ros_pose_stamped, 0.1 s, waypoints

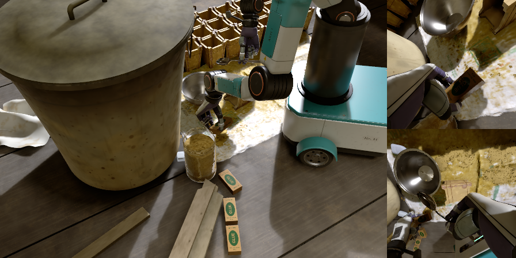R 318 -105 225, 3 95 -30, -10 -30 -95, 0, tips 15 41 121, 23 54 121, 6 55 122, -8 29 64, -17 31 56. L 381 138 79, -36 40 -84, -75 41 52, 36, tips 15 -19 122, 24 -71 123, 6 -71 122, -8 -28 65, -16 -31 57. Camera 182 1193 1204, 18 -67 -72, -98 -22 -4
right_pose: {position: {x: 0.3183, y: -0.1049, z: 0.2249}, orientation: {x: -0.805, y: 0.050, z: 0.016, w: 0.591}}
right_gripper: {position: 0.0000}
right_thumb: {thumb_x: 0.0150, thumb_y: 0.0413, thumb_z: 0.1206}
right_index: {index_x: 0.0232, index_y: 0.0539, index_z: 0.1209}
right_middle: {middle_x: 0.0056, middle_y: 0.0552, middle_z: 0.1222}
right_ring: {ring_x: -0.0079, ring_y: 0.0290, ring_z: 0.0640}
right_little: {little_x: -0.0172, little_y: 0.0309, little_z: 0.0563}
left_pose: {position: {x: 0.3809, y: 0.1382, z: 0.0788}, orientation: {x: 0.469, y: -0.838, z: -0.273, w: 0.064}}
left_gripper: {position: 0.0365}
left_thumb: {thumb_x: 0.0152, thumb_y: -0.0194, thumb_z: 0.1215}
left_index: {index_x: 0.0238, index_y: -0.0707, index_z: 0.1231}
left_middle: {middle_x: 0.0065, middle_y: -0.0711, middle_z: 0.1225}
left_ring: {ring_x: -0.0077, ring_y: -0.0282, ring_z: 0.0650}
left_little: {little_x: -0.0163, little_y: -0.0309, little_z: 0.0567}

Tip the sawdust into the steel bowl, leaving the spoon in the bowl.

right_pose: {position: {x: 0.3005, y: -0.0279, z: 0.2054}, orientation: {x: -0.845, y: 0.076, z: 0.030, w: 0.529}}
right_thumb: {thumb_x: 0.0171, thumb_y: 0.0511, thumb_z: 0.1167}
right_index: {index_x: 0.0226, index_y: 0.0483, index_z: 0.1198}
right_middle: {middle_x: 0.0054, middle_y: 0.0515, middle_z: 0.1201}
right_ring: {ring_x: -0.0082, ring_y: 0.0292, ring_z: 0.0631}
right_little: {little_x: -0.0160, little_y: 0.0312, little_z: 0.0569}
left_pose: {position: {x: 0.3801, y: 0.1530, z: 0.0725}, orientation: {x: 0.313, y: -0.899, z: -0.301, w: 0.053}}
left_gripper: {position: 0.0227}
left_thumb: {thumb_x: 0.0164, thumb_y: -0.0299, thumb_z: 0.1195}
left_index: {index_x: 0.0228, index_y: -0.0627, index_z: 0.1219}
left_middle: {middle_x: 0.0063, middle_y: -0.0668, middle_z: 0.1214}
left_ring: {ring_x: -0.0079, ring_y: -0.0283, ring_z: 0.0632}
left_little: {little_x: -0.0157, little_y: -0.0310, little_z: 0.0575}
